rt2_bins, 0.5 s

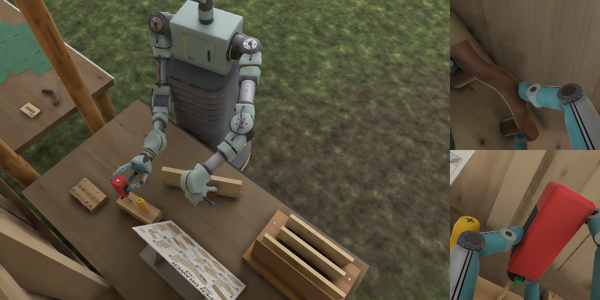R 747 -4 973, 100 5 6, 5 -100 -5, 76, tips 0 -9 143, 56 40 150, -44 40 151. L 616 240 838, -15 -3 -99, 96 22 -15, 90, tips 0 -2 139, 64 -46 146, -64 -45 146. Base. Camera 1077 547 2141, -48 -20 -86, -41 91 2

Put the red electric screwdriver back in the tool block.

0 129 128 118 128 128 128 146 128 128 128 128 128 128 128 128 128 128 128 128 128 128 128 121 128 128 128 128 128 128 128 128 128 128 128 128
